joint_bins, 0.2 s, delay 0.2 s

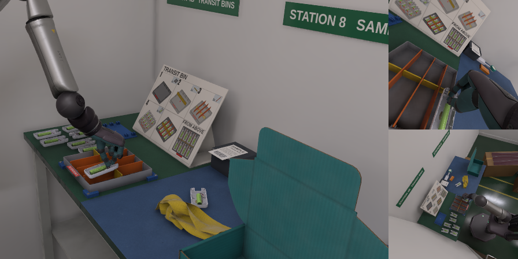R joints -5 56 -30 113 -43 -34 50, 521 -130 77, 1 1 -100, 99 -14 0, 0, tips 15 38 124, 17 51 125, 6 45 64, -10 42 57, -22 42 52. Torso joints 833. Base. Camera 36 -1185 651, 56 74 -37, 81 -59 5

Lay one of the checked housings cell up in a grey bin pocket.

127 135 128 127 136 122 123 0 128 128 128 128 128 128 128 128 128 128 128 128 128 128 128 128 128 128 128
